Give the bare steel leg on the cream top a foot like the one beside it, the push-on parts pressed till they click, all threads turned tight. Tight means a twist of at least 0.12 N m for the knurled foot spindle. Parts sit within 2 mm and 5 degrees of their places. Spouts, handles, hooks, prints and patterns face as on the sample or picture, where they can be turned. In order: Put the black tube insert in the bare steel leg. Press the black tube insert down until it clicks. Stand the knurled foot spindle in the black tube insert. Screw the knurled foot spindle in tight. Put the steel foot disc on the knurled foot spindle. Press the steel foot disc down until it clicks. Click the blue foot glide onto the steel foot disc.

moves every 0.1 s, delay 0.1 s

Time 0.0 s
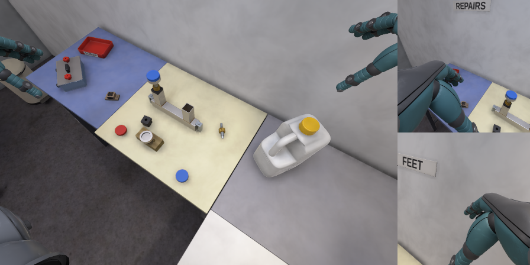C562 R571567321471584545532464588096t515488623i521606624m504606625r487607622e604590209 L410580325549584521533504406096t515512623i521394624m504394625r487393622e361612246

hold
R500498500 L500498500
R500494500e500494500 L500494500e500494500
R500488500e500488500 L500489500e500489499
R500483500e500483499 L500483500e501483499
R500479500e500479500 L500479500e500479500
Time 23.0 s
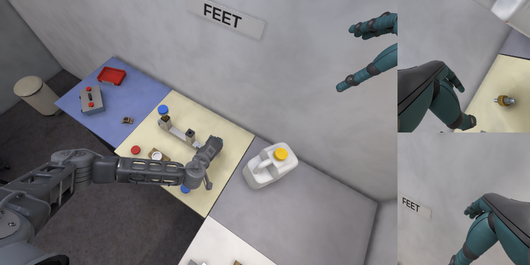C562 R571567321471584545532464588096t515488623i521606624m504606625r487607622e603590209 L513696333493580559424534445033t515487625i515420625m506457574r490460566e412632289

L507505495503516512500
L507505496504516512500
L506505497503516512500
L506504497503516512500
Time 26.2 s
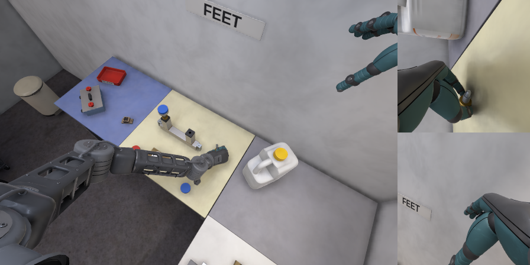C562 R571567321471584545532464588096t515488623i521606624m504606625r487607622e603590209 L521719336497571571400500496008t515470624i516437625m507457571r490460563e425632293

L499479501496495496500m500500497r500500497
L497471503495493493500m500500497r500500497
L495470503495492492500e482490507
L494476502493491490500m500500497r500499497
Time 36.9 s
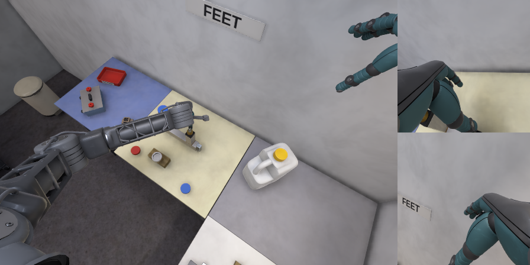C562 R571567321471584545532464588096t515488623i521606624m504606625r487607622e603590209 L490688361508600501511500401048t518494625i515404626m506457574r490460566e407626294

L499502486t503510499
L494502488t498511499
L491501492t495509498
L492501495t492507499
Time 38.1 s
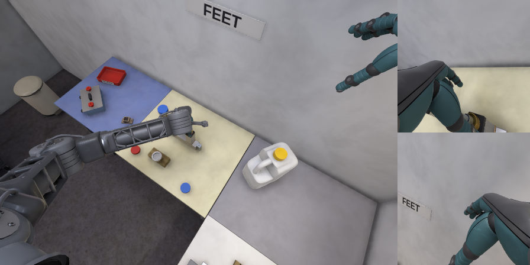C562 R571567321471585545532464588096t515488623i521606624m504606625r487607622e603590209 L488688356508600501511500401062t512507623i515404626m506457574r490460566e404627293

Lt499492501
Lt500491501
Lt501491502
L498499503t502491502
L494499505t502490502
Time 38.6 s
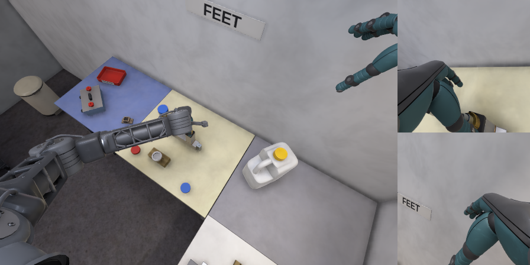C562 R571567321471585545532464588096t515488623i521606624m504606625r487607622e603590209 L488689356508600501511500401061t513506624i515404626m506457574r490460566e404626293

L490499507
L490499510t501488502
L493499512t502487502
L499499513
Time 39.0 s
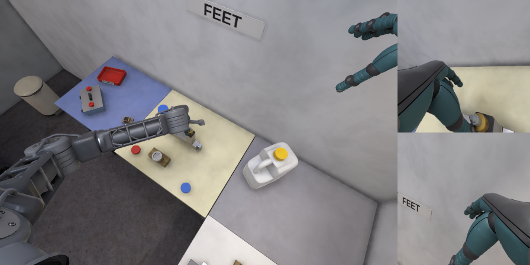C562 R571568321471584545532464588096t515488623i521606624m504606625r487607622e604590209 L484688358508600501511500401057t511502624i515404626m506457574r490460566e402625293

L504499512t506491501
L509500509
L511500505t505500500
L511501501t501506500
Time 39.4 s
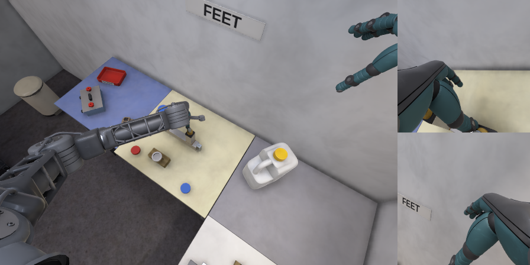C562 R571567321471584545532464588096t515488623i521606624m504606625r487607622e603590209 L487688362508600501511500401048t516493625i515404626m506457574r490460566e405626294

L509500497t499509499
L508500493t498509499
L506501489t499511499
L502501487t499513498
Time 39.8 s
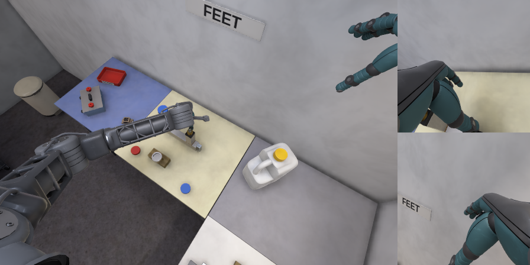C562 R571567321471584545532464588096t515488623i521606624m504606625r487607622e603590209 L490688361509600502511501401048t517493626i515404626m506457574r490460566e408627294

L497502486t497515498
L492502488t494514497e489497499
L488502492t491511497
L486500499t491505498
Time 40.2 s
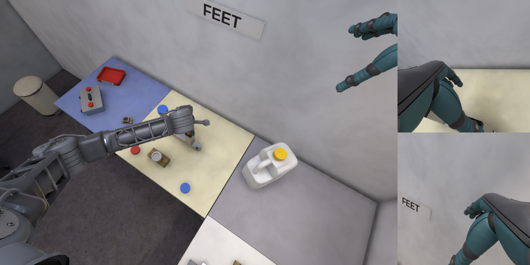C562 R571567321471585545532464588096t515488623i521606624m504606625r487607622e603590209 L489688356509600501512500401064t518510623i515404626m506457574r490460566e405626293

L487500503t492500499
L490500507t495497500
L494500508t497495501
L497500506t499494501
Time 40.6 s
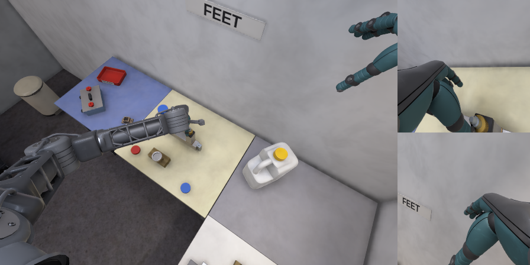C562 R571567321471584545532464588096t515488623i521606624m504606625r487607622e604590209 L485689358508600501511500401065t511511622i515404626m506457574r490460566e402625293

Lt501493502
Lt503492502
Lt504493502
Lt505492502
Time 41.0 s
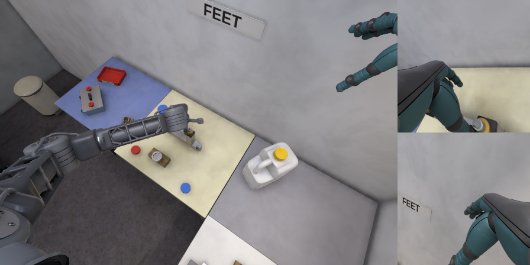C562 R571567321471584545532464588096t515488623i521606624m504606625r487607622e604590209 L484688359508600501511500401061t510506623i515404626m506457574r490460566e402625293

Lt506493501
Lt507493501
L501500501t507493501
Lt508493502
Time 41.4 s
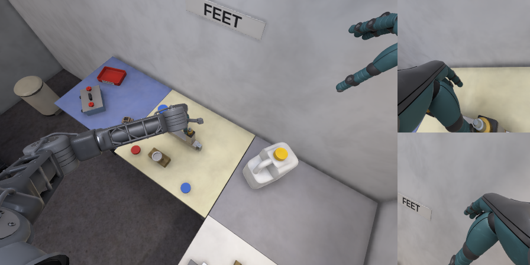C562 R571567321471584545532464588096t515488623i521606624m504606625r487607622e604590209 L484688359508600501511500401059t511504623i515404626m506457574r490460566e402625293

L503499504
L504499506500499499500t508493502
L505499508t509492502
L506499507t510490502
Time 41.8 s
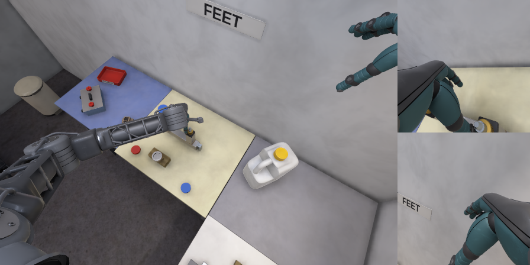C562 R571567321471584545532464588096t515488623i521606624m504606625r487607622e604590209 L484689360508600500511499401061t511506623i515404626m506457574r490460566e403625294

L508498506t511489502
L510498506t512487502
L511498506t514486502
L512498504t516485503
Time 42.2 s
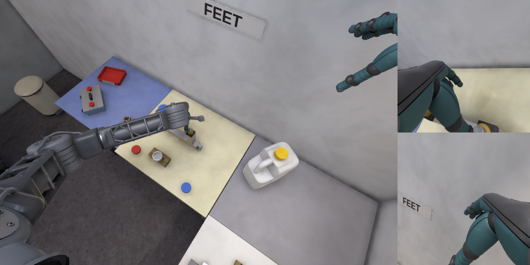C562 R571567321471584545532464588096t515488623i521606624m504606625r487607622e604590209 L486689361508600500510499401062t507507623i515404626m506457574r490460566e404625294

L501499501500500500500t519485503
Lt521484503
Lt521485502
hold
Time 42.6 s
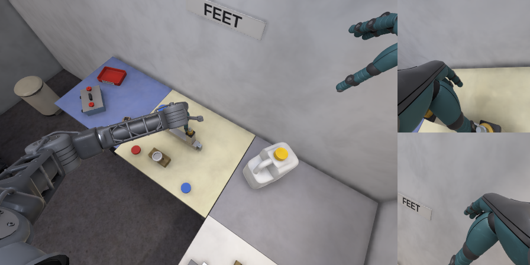C562 R571567321471584545532464588096t515488623i521606624m504606625r487607622e604590209 L485688361508600500509499400048t521493626i515404626m506457574r490460566e403625294

Lt505501500
L500501499t491509500
L500500502t488501499i500506500
L502500508501498500500t488503499i500511500
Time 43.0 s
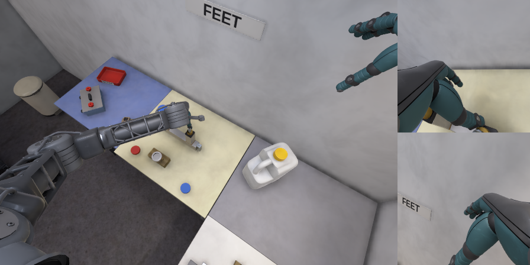C562 R571567321471584545532464588096t515488623i521606624m504606625r487607622e603590209 L486688362508600500510499401048t522494626i515405626m506457574r490460566e404625294

L506500511501498499500t493502499
L516499506t498498499i500503499
L524499495t499499500i500500499
L524501481t500491500i500507500m500500498r500500499
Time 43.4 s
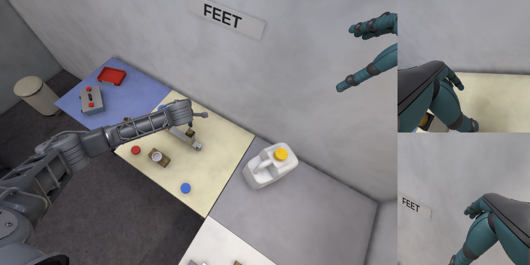C562 R571567321471584545532464588096t515488623i521606624m504606625r487607622e603590209 L491688363509600501512500401043t515493624i515414625m506457574r490460566e410627295

L516500473t500497500i500505500m500499500r500500501
L503500470t500500499i500500501
L493500471t500503500i500496500m500500501r500500501e484500493
L482500476e477496494
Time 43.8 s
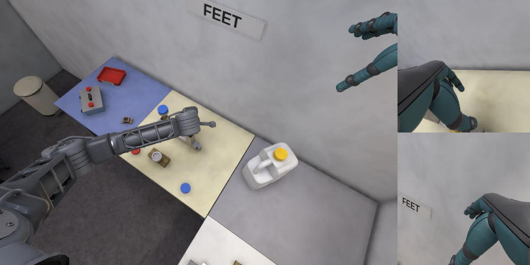C562 R571567321471584545532464588096t515488623i521606624m504606625r487607622e603590209 L494688352509600501512500401040t515491624i515416626m506456574r490460566e408629292

L478500483500500499500e473494494
L484501491500500493500
L495501496501500489500
L501501499501500492500
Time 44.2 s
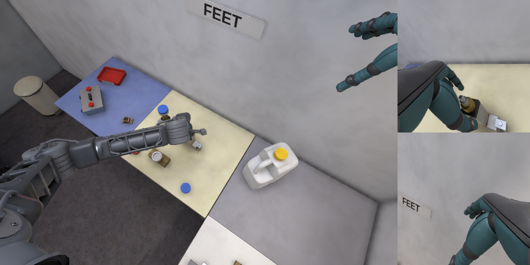C562 R571567321471584545532464588096t515488623i521606624m504606625r487607622e604590209 L488688348517599502512500401041t515492625i515415625m507456574r490460566e398627289

hold
L501500500500500499500
hold
hold
